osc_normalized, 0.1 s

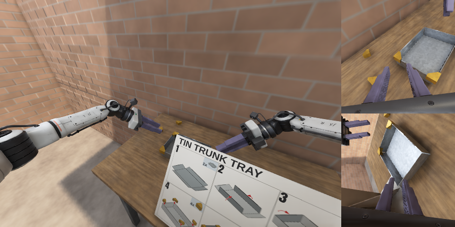R 541 -147 115, -12 78 -62, 10 -61 -79, 20. L 653 163 107, 32 -72 -61, -92 -40 0, 42. Base. Camera 158 15 531, 83 13 -54, 16 -99 0

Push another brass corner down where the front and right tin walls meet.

[0.000, 0.000, 0.000, 0.000, 0.000, 0.000, 0.69, 0.000, 0.000, 0.000, 0.000, 0.000, 0.000, 0.34, 0.000, 0.000, -0.044]
